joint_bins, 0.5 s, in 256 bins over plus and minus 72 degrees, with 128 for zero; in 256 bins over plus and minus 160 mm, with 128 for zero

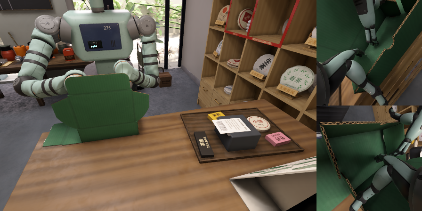R joints 46 28 -46 102 77 -101 -16, 461 -69 890, 41 -33 -85, -11 91 -40, 81, tips 15 -31 89, 18 111 89, 4 111 90. L joints 16 6 -33 122 35 -126 68, 382 72 891, -3 13 -99, -98 17 5, 81, tips 13 31 88, 18 -110 90, 4 -112 90. Torso joints 293. Base. Camera 1007 64 1336, -81 20 -55, 25 97 0

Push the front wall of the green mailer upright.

128 128 128 128 128 128 128 255 127 129 128 128 128 129 128 128 128 138 142 134 127 169 119 116 255 127 128 128 128 128 128 127 129 128 128 128 128 128
